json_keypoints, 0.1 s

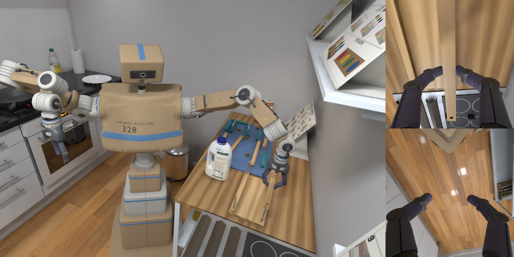R 294 -312 257, 1 0 -100, 80 61 0, 62, tips 0 -40 146, 0 39 147. L 401 586 129, -1 0 -100, 56 83 0, 15, tips 0 15 144, 0 -16 146. Base. Camera 1079 56 837, -85 17 -50, 16 98 7
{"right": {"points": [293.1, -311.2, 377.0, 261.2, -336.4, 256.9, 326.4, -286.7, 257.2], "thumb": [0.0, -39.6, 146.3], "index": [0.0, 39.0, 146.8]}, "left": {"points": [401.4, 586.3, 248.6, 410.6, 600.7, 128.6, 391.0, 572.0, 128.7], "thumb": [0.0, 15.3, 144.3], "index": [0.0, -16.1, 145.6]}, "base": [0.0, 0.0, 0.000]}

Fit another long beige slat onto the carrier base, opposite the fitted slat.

{"right": {"points": [293.1, -311.1, 377.0, 261.1, -336.3, 256.9, 326.4, -286.6, 257.2], "thumb": [0.0, -39.5, 146.3], "index": [0.0, 38.7, 146.7]}, "left": {"points": [401.2, 586.3, 241.7, 406.2, 594.9, 121.7, 394.6, 577.9, 121.8], "thumb": [0.0, -14.3, 127.2], "index": [0.0, 28.2, 115.2]}}
